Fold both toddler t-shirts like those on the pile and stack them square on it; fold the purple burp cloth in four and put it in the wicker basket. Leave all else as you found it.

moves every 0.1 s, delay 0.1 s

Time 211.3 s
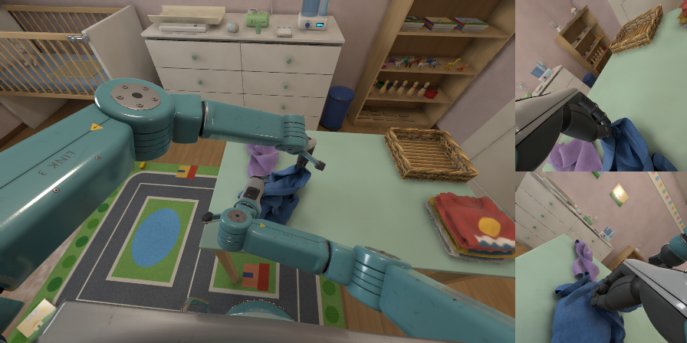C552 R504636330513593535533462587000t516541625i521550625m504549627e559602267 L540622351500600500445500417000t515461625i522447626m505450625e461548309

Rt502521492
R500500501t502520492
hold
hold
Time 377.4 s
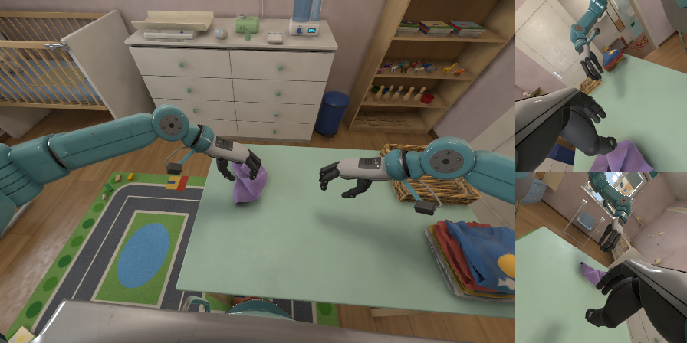C552 R555610318484598508410482541040t515519624i521574625m504575626e632555255 L494609329516599500401516494039t515480624i521426625m504426625e401563293

R499500500m500499499e501504500 Li500499500e499504502
R497501499500502500500t500502500i500499500 L499500502500499500500t500498500i500500501
R493502497500505500500t501508499i500494499m500497499 L498500505500497500500t501492499i500504500m500502500
R488502495501508501500t500502500i500499500m500500501 L497499508500496501500t500499500i500500501m500500501
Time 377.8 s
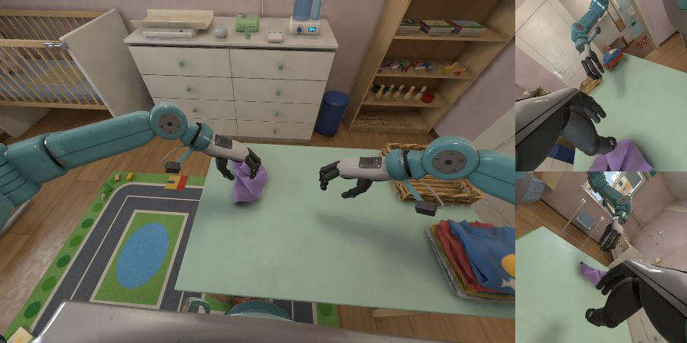C552 R554608317484598508411482543038t515520624i521574625m504573625e632555254 L493608329516599501402516493039t515479624i521426625m504426625e401563293

R484503493501511501500t501508499i500495499m500497500 L496501510500494501500t500493499i500505499m500503500
R481505493501513501500t500498501i500501501m500500501 L495502513500493501500t500502500i500501500m500501500
R478506492502514502500m500499500 L494502515500492501500i500501500
R476506492502515502500 L495502516500492501500t500504501
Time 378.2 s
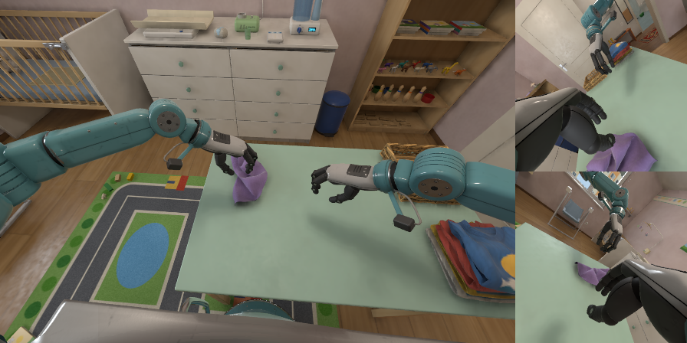C552 R547610315485598512420481556031t516525624i521571625m504572625e632556254 L491608335514599502402514484032t515475624i521429625m504428625e401562293

R476506493502516502500 L496503516500492501500i500499500
R476506495502516502500 L497503516500491501500
R476506496502516502500 L497503515500491502500
R476506497502515502500 L498504515500492502500
